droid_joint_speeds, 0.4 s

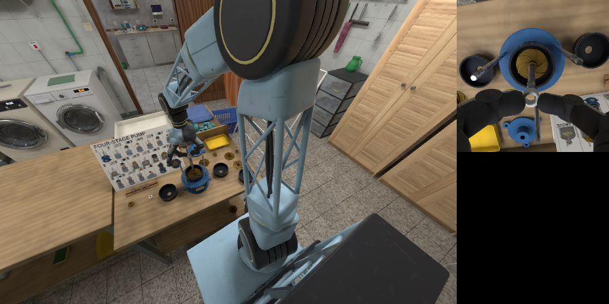R joints 11 9 20 121 -2 54 -63, 539 73 1069, -7 1 -100, 28 96 -1, 12, tips 0 -20 158, 30 96 176, 0 15 160, -30 103 174. Torso joints 481. Base. Camera 9 163 1632, 58 -35 -73, -51 -86 0

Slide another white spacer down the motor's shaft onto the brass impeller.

[-0.03, 0.13, -0.02, 0.09, -0.06, -0.21, 0.05, 1.00, 0.000, 0.000, 0.000, 0.000, 0.000, 0.000, 0.000, 0.000, 0.000, 0.000, 0.000, 0.000, 0.000, 0.000, 0.000, 0.000]
